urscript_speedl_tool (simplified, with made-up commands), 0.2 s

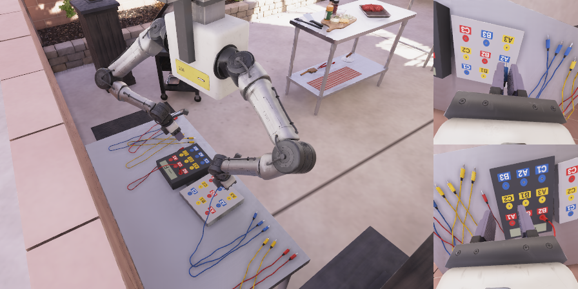R -215 986 1124, 38 92 11, 53 -12 -84, 44. L 23 987 804, 15 95 29, 63 13 -76, 11. Base. Camera 1163, -1 68 73, 100 2 0

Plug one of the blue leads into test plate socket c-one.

right: speedl(in_tool([-0.001, -0.093, 0.039, -0.09, 0.68, 0.26]), a=5)
right: rq_move(136)
left: speedl(in_tool([-0.065, -0.128, 0.002, -0.07, -0.64, 0.29]), a=5)
left: rq_move(255)
set_base([0.000, 0.000, 0.00])
